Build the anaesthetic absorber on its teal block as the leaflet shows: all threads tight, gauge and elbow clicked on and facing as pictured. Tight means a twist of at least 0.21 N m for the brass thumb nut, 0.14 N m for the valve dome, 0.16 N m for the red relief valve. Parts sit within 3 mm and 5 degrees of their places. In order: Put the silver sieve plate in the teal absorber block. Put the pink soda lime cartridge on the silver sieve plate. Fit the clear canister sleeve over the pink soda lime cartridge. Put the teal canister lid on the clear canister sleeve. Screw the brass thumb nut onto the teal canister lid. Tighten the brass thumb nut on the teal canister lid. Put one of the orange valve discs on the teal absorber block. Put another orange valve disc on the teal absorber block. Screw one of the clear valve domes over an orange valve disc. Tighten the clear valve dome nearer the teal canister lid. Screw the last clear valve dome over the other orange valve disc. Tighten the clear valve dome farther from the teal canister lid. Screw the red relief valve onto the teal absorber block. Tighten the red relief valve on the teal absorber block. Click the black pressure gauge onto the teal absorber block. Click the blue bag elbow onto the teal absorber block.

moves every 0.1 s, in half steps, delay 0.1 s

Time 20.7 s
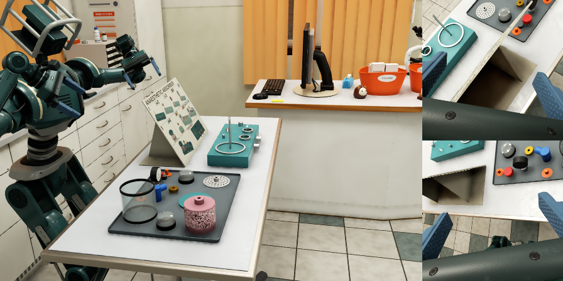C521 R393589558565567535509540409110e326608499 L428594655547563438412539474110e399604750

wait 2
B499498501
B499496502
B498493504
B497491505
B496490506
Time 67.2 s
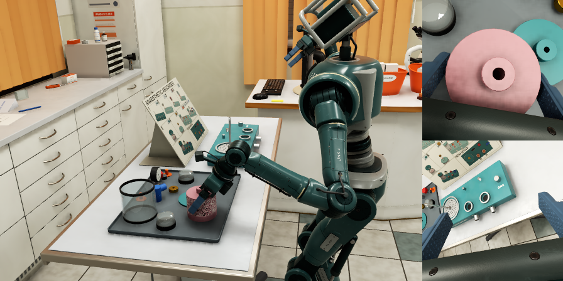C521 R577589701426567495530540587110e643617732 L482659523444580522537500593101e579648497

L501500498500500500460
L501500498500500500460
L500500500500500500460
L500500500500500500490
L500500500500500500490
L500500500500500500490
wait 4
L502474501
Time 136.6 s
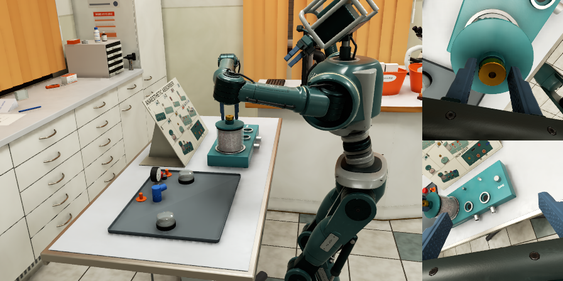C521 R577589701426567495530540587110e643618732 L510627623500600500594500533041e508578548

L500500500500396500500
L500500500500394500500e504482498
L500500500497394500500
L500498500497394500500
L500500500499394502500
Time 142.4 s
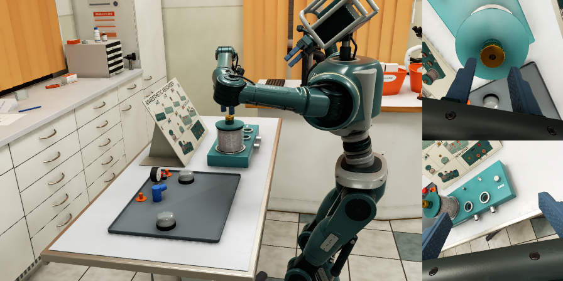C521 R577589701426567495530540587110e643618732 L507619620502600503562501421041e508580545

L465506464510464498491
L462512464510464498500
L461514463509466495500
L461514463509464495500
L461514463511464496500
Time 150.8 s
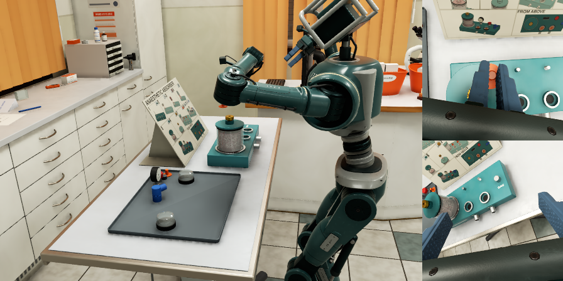C521 R577589701426567495530539587110e643617732 L509612636447580528548500588010e509578549

L572536566500510500500e502498584
L565552560500510500500e502514577
L553572548e503530569
L538588536e503538557
L524596522
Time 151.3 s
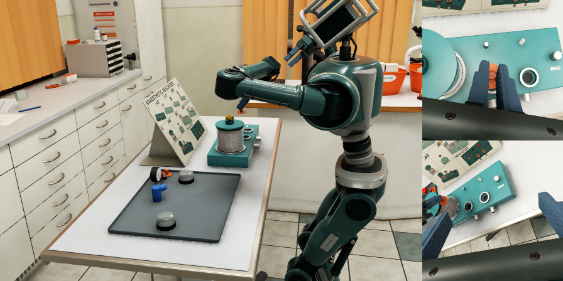C521 R577589701426567495530539587110e643617732 L524631649448580531552501585010e509582570

L512594510
L506576502
L503552500
L500526500
hold
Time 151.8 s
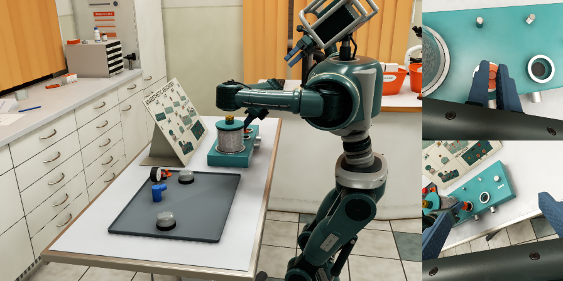C521 R577589701426567495530540587110e643618732 L525646650448580531552501585010e509592573

hold
hold
L498508499
L498516499
L498518499
L500516500
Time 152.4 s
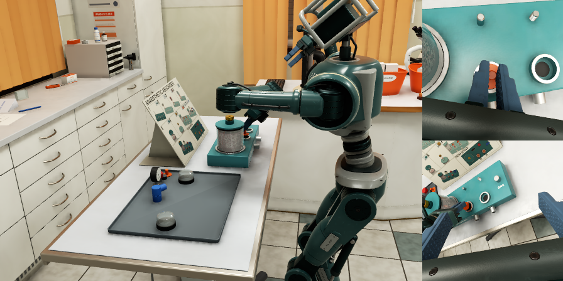C521 R577589701426567495530540587110e643618732 L524648650448580531552501585010e509594573

L500516500
L500516500
L500516500
L500516500
hold
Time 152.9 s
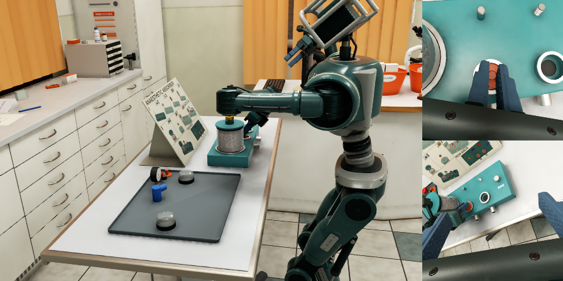C521 R577589701426567495530540587110e643618732 L524653650448580531552501585010e509596573

L500502500
hold
hold
hold
L500500500500500500512
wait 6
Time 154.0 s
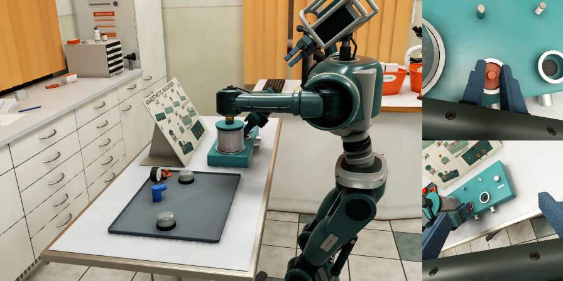C521 R577589701426567495530540587110e643618732 L524653650448580531552501585022e509596573

hold
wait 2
L500474500
L498444499
L490418497e499446486
L479406494498502499500
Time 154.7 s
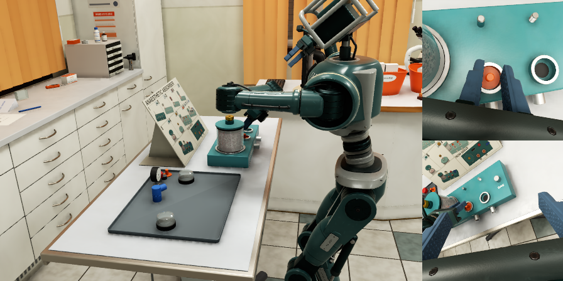C521 R577589701426567495530540587110e643618732 L523639649448580531552501585022e509590571

L459408490500510497500
L439422484500520497500
L419444476498526496500
L409466470498528496500
L408488461497528497500
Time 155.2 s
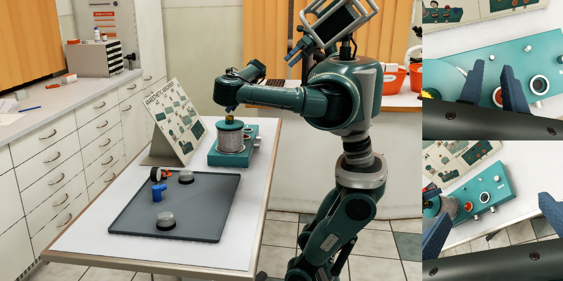C521 R577589701426567495530540587110e643618732 L503623643458582540569500573022e507583551

L410504453498526499510
L418514449498528499500
L428524446497532497500
L430530443496536499500
L431534439496536499500
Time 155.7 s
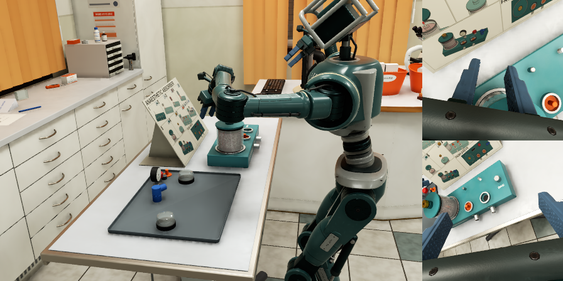C521 R577589701426567495530540587110e643618732 L482628629473584547587500550032e510590531

L434538436496536499500
L434542432496536499500
L436544430496534499500
L434546432496532499500
L436546430496532499500
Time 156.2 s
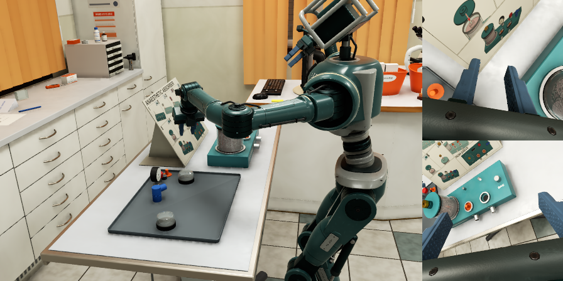C521 R577589701426567495530540587110e643618732 L465639612488586550597500523032e513598522

L437546431496534499500
L440548434496532499500
L447552442496530499500
L465552461497518500500
L485546483
